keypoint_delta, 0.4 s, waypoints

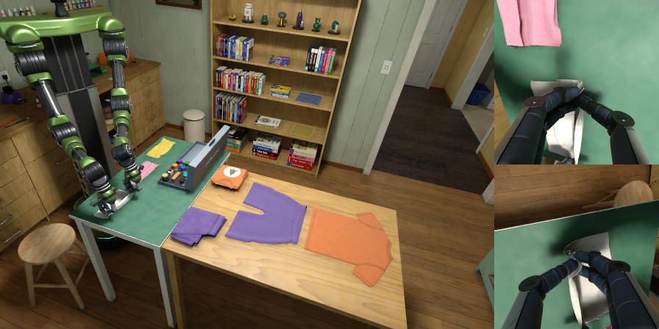R -619 1061 1026, -21 98 7, -89 -22 41, 0, tips 0 -6 142, 12 6 144, -12 4 144. L -548 1058 1183, -21 98 7, 89 22 -41, 0, tips 0 6 141, 12 -4 144, -12 -4 144. Base. Camera 1895, 3 58 81, 100 -6 0

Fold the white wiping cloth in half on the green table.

R504508499504501497496499501t500517491i500485493m500486493 L504509499500500499500500499t500485491i500513494m500514493 B500500500
